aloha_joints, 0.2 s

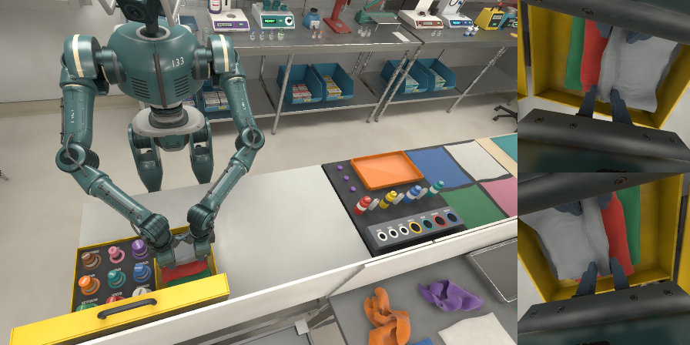R joints 66 8 -80 52 66 -73 -50, 582 -47 54, 11 8 -99, 99 6 11, 26. L joints 66 9 -82 55 66 -72 -42, 578 47 56, 12 -7 -99, -99 -4 -12, 26. Torso joints 488. Base. Camera 944 36 961, -58 26 -77, 27 96 13
[1.155, 0.161, -1.424, 0.955, 1.150, -1.263, -0.729, 0.23, 1.146, 0.141, -1.391, 0.902, 1.156, -1.265, -0.878, 0.23, 0.488, 0.000, 0.000, 0.000]

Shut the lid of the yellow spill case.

[1.175, 0.158, -1.450, 0.941, 1.161, -1.228, -0.730, 0.23, 1.154, 0.130, -1.394, 0.879, 1.139, -1.244, -0.884, 0.23, 0.488, 0.000, 0.000, 0.000]
